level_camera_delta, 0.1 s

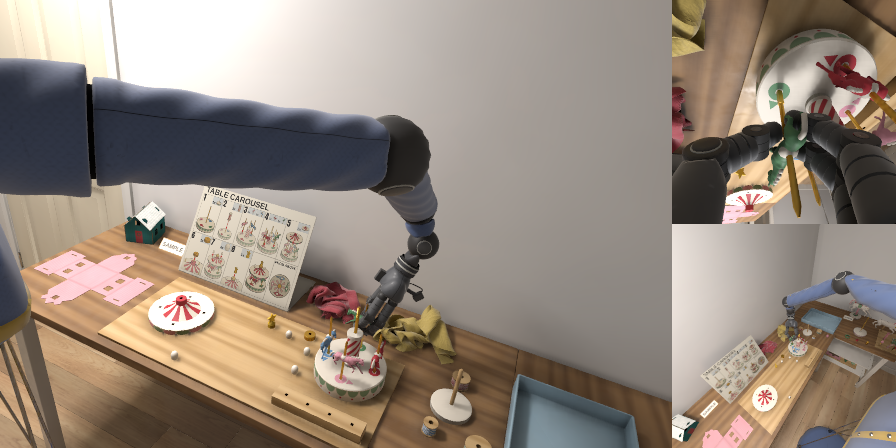R 149 762 947, -45 88 -13, -6 -18 -98, 0, tips 0 -12 176, 15 9 177, -15 12 177. Base. Camera 1645, 4 45 89, 100 -10 0

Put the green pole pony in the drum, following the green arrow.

R499508499t500500499i500499500m500500500
